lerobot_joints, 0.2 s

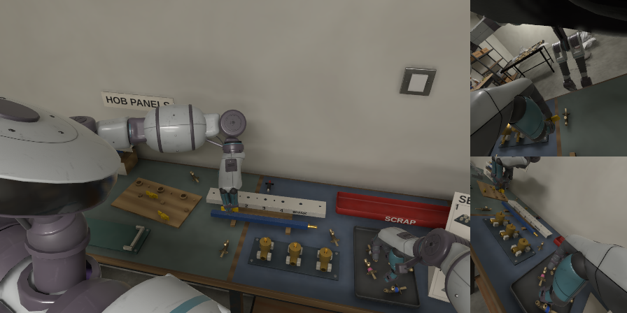R joints 111 66 -118 100 113 -26 -30, 689 -323 98, 3 12 -99, 70 70 10, 28, tips 21 24 153, 22 91 155, 9 54 93. L joints 89 40 -80 90 116 -91 -94, 619 131 140, -3 -2 -100, 79 61 -3, 0, tips 21 -44 153, 24 -72 155, 9 -56 79. Torso joints 524. Base. Camera -62 -386 954, 66 47 -59, 56 -83 -3
{"right_j1.pos": 110.9, "right_j2.pos": 66.3, "right_j3.pos": -118.3, "right_j4.pos": 99.5, "right_j5.pos": 113.4, "right_j6.pos": -26.1, "right_j7.pos": -29.9, "right_grip.pos": 24, "right_thumb_x.pos": 21.1, "right_thumb_y.pos": 24.5, "right_thumb_z.pos": 153.4, "right_index_x.pos": 21.7, "right_index_y.pos": 91.5, "right_index_z.pos": 154.6, "right_middle_x.pos": 8.8, "right_middle_y.pos": 54.4, "right_middle_z.pos": 92.7, "left_j1.pos": 89.3, "left_j2.pos": 40.4, "left_j3.pos": -80.2, "left_j4.pos": 89.7, "left_j5.pos": 115.9, "left_j6.pos": -91.5, "left_j7.pos": -94.3, "left_grip.pos": 0, "left_thumb_x.pos": 21.0, "left_thumb_y.pos": -44.2, "left_thumb_z.pos": 152.6, "left_index_x.pos": 24.4, "left_index_y.pos": -72.4, "left_index_z.pos": 154.7, "left_middle_x.pos": 8.6, "left_middle_y.pos": -56.2, "left_middle_z.pos": 78.9, "t1.pos": 524.4, "forward.pos": 0.0, "left.pos": 0.0, "turn_left.pos": 0.0}

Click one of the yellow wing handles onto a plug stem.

{"right_j1.pos": 110.8, "right_j2.pos": 66.3, "right_j3.pos": -118.3, "right_j4.pos": 99.5, "right_j5.pos": 113.5, "right_j6.pos": -26.1, "right_j7.pos": -30.0, "right_grip.pos": 23, "right_thumb_x.pos": 21.2, "right_thumb_y.pos": 25.3, "right_thumb_z.pos": 153.0, "right_index_x.pos": 21.6, "right_index_y.pos": 90.8, "right_index_z.pos": 154.6, "right_middle_x.pos": 8.8, "right_middle_y.pos": 54.6, "right_middle_z.pos": 92.8, "left_j1.pos": 90.0, "left_j2.pos": 33.5, "left_j3.pos": -81.1, "left_j4.pos": 87.3, "left_j5.pos": 115.4, "left_j6.pos": -92.6, "left_j7.pos": -94.6, "left_grip.pos": 0, "left_thumb_x.pos": 23.2, "left_thumb_y.pos": -61.5, "left_thumb_z.pos": 146.6, "left_index_x.pos": 27.1, "left_index_y.pos": -54.5, "left_index_z.pos": 147.7, "left_middle_x.pos": 8.6, "left_middle_y.pos": -56.3, "left_middle_z.pos": 79.0, "t1.pos": 524.5, "forward.pos": 0.0, "left.pos": 0.0, "turn_left.pos": 0.0}
